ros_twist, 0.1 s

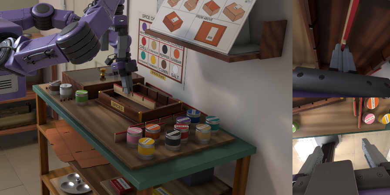R 380 -308 1143, 0 0 -100, 0 -100 0, 94. L 555 -163 923, 1 -33 -95, 100 3 0, 5. Base. Camera -349 -1414 1466, 59 73 -35, 79 -61 5

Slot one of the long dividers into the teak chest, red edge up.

right_twist: {linear: {x: 0.000, y: 0.000, z: 0.000}, angular: {x: 0.00, y: 0.00, z: 0.00}}
right_gripper: {position: 0.094}
left_twist: {linear: {x: 0.004, y: -0.005, z: -0.052}, angular: {x: 0.00, y: 0.00, z: 0.00}}
left_gripper: {position: 0.000}
cmd_vel: {linear: {x: 0.000, y: 0.000}, angular: {z: 0.00}}
